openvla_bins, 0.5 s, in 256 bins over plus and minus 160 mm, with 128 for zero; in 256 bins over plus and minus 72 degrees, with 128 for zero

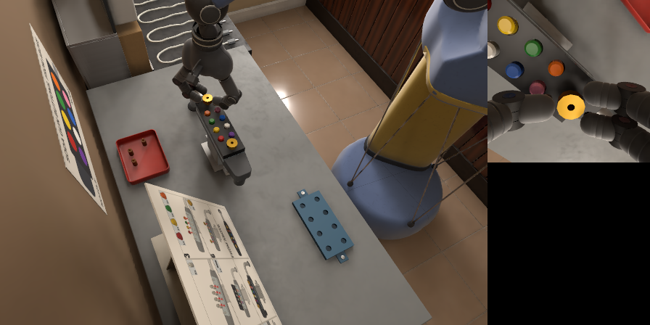R -87 -153 792, -9 48 87, -91 -40 13, 22, tips 0 -24 158, 15 21 160, -15 22 160. Base. Camera 769, 6 -50 -86

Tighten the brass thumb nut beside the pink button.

128 127 128 128 127 127 26 128 132 128 128 125 128 128 123 128 128 128 128
